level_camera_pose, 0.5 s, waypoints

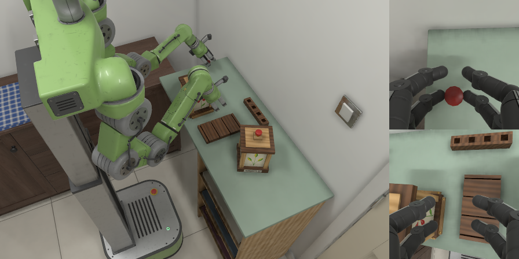R 85 1008 927, 29 87 40, 50 22 -84, 47, tips 18 -31 147, 18 31 146, -18 31 146, -18 -31 146. L 75 1118 1320, 54 82 20, 35 0 -94, 17, tips 18 17 146, 18 -16 146, -18 -20 147, -18 20 147. Base. Camera 1188, -1 80 60, 100 1 0
R521752482529587540550522416047t500500500i500500500m500500500r500500500 L519780580554582520535500406017t500500500i500500500m500500500r500500500 B500500500

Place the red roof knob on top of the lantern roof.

L515756562556582489481500402019t500501500i500499500m500505498r500494499
